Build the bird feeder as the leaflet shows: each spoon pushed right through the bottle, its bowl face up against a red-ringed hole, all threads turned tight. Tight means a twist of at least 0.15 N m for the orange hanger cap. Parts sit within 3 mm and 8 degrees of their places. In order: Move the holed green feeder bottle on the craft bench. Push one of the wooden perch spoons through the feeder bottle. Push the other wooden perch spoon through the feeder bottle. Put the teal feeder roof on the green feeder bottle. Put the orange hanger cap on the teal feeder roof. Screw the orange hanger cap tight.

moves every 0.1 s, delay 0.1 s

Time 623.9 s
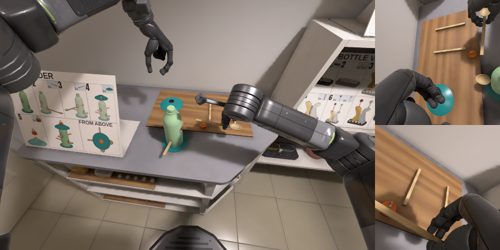C549 R535601338500600501531499595006t515536625i524556626m507557625r490542557l478541553e600575290 L474561368470594485416466458028t515475625i523432625m507431626r490460566l479461560e429519302

R482493451499506500500e491472514
R479495464499505500500e482473517
R476499485499503499500e477478517
R479501499e480485513
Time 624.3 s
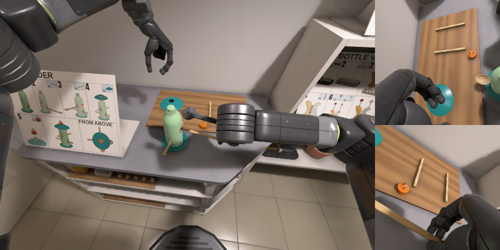C549 R527599322500600501538499592006t515536625i524556626m507557625r490542557l478541553e595563296 L474561368470594485416466458028t515475625i523432625m507431626r490460566l479461560e429519302

R488500502499501500500
hold
hold
hold
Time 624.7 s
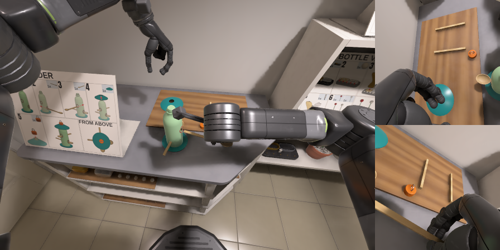C549 R524600322500600500539500592006t515536625i524556626m507557625r490542557l478541553e592561298 L474561368470594485416466458028t515475625i523432625m507431626r490460566l479461560e429519301

R499499500499501500500
R498500501497502500500e498493502
R498500502497502500500e498489502
R498499501498502500500e498489502
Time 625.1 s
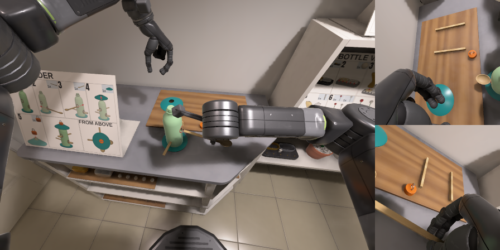C549 R523600323500600498541502591006t515536625i524556626m507557625r490542557l478541553e591561298 L474561368470594485416466458028t515475625i523432625m507431626r490460566l479461560e429519302

R497499500e498492502
R497499500e498492502
hold
hold
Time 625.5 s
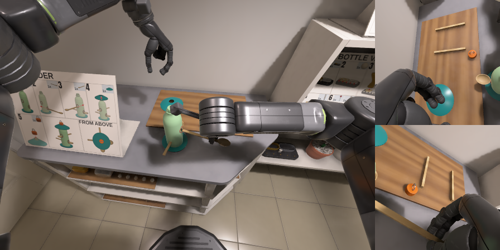C549 R522600323500600497542503591006t515536625i524556626m507557625r490542557l478541553e590556299 L474561368470594485416466458028t515475625i523432625m507431626r490460566l479461560e429519302

hold
hold
R500499499
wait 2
R499500499e500496500
R498500500e499493501
R497499500e497491502
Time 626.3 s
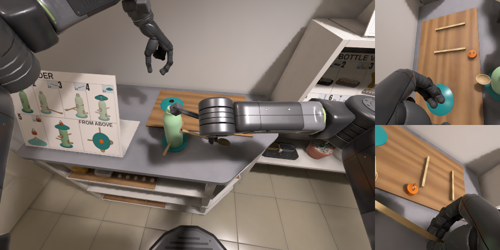C549 R522600323500600496542503591006t515536625i524556626m507557625r490542557l478541553e590556299 L474561368470594485416466458028t515475625i523432625m507431626r490460566l479461560e429519302

R496499501e497491502
R495498501e496491502
R495498501e496491502
R497499500e498495501
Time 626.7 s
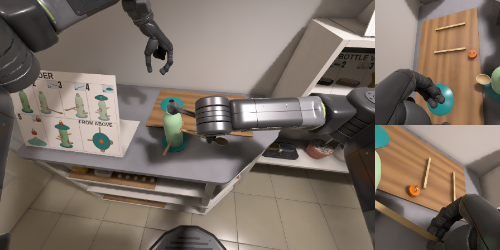C549 R520600324500600496542503591006t515536625i524556626m507557625r490542557l478541553e588551300 L474561368470594485416466458028t515475625i523432625m507431626r490460566l479461560e429519302

hold
hold
Rt502509498
R499499500
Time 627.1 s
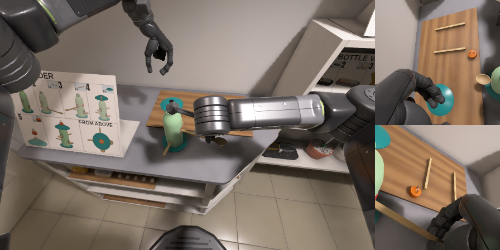C549 R520600324500600496542503591006t515536625i524556626m507557625r490542557l478541553e588550300 L474561368470594485416466458028t515475625i523432625m507431626r490460566l479461560e429519302

R494500501e494497503
R490501503e491494504
R487501504500500501500e489492504
R486500505e488491504
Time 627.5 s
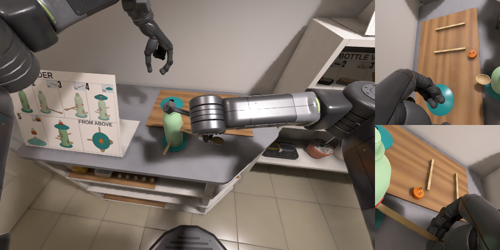C549 R516601326500600496542504591006t515536625i524556626m507557625r490542557l478541553e585548302 L474561368470594485416466458028t515475625i523432625m507431626r490460566l479461560e429519301

R487500504e487492504
R487499504e486491504
R487499504e487490503
R487499505e486492503
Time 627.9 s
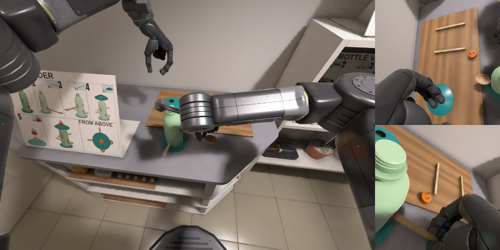C549 R512601327499600496542504591006t515536625i524556626m507557625r490542557l478541553e581545303 L474561368470594485416466458028t515475625i523432625m507431626r490460566l479461560e429519301

R489498504e487496503
R491499503e490500503
Re495500501
hold
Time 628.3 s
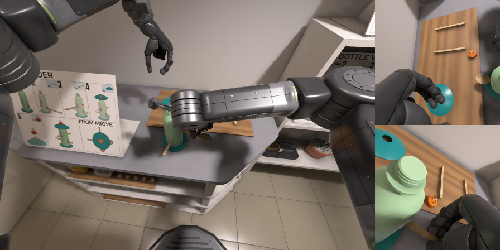C549 R507601329499600496542504591006t515536625i524556626m507557625r490542557l478541553e575543304 L474561367470594485416466458028t515475625i523432625m507431626r490460566l479461560e429519301

hold
hold
R500500499500499500500
R499500500
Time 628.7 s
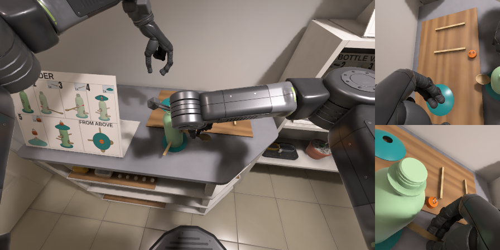C549 R507601330499600496542504591006t515536625i524556626m507557625r490542557l478541553e576543304 L474561368470594485416466458028t515475625i523432625m507431626r490460566l479461560e429519302

R498499500
R497499500
R497499500
R497499500
